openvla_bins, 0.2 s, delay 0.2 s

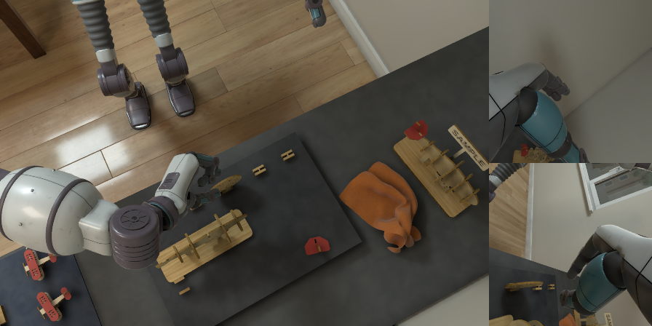R -64 41 1013, 58 14 80, 7 -99 12, 10, tips 22 37 153, 23 80 155, 9 54 92. L 165 -264 734, 61 79 0, -78 60 -18, 119, tips 21 14 152, 30 -130 154, 6 -130 154. Camera 1984, 0 -29 -96

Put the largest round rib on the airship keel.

128 125 135 126 119 104 22 128 128 128 128 128 128 128 128 128 128 128 128 128 128 128 255 128 128 128 128 128 128 128 128 128
